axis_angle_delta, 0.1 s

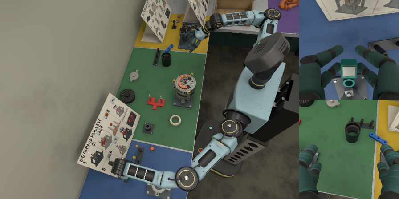R 492 -298 236, 60 28 -75, 42 -91 1, 108, tips 19 -62 131, 19 62 131, -19 62 131, -19 -62 131. L 457 593 94, 6 1 -100, 8 -100 0, 19, tips 19 18 131, 19 -18 131, -19 -22 132, -19 22 132. Base. Camera 168 585 1198, 32 -36 -88, -87 -48 -12

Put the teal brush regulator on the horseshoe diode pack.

right position: 0.0 0.0 0.0; gripper: 10.8; index: 0.0 0.0 0.0; ring: 0.0 0.0 0.0
left position: 0.0 0.0 4.6; rotation: -0.52 0.86 0.00 0.3; gripper: 1.9; thumb: 0.0 0.0 0.0; index: 0.0 0.0 0.0; middle: 0.0 1.2 -0.4; ring: 0.0 -1.2 -0.4
